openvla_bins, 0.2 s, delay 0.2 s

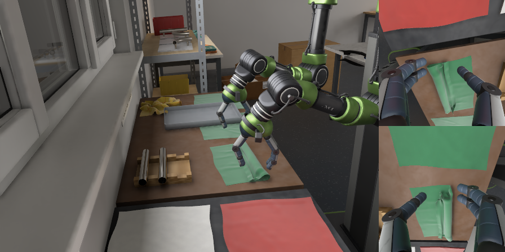R 171 -11 1245, 7 92 38, 98 -13 13, 60, tips 0 -39 145, 12 38 147, -12 38 147. L 194 105 969, 7 92 39, -98 -2 21, 60, tips 0 39 145, 12 -38 147, -12 -37 147. Base. Camera 1370, -7 -92 -39

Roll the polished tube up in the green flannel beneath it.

128 127 128 130 129 129 122 128 128 128 128 128 128 128 128 128 128 128 127 128 128 128 122 128 128 128 128 128 128 128 128 128 128 128 128
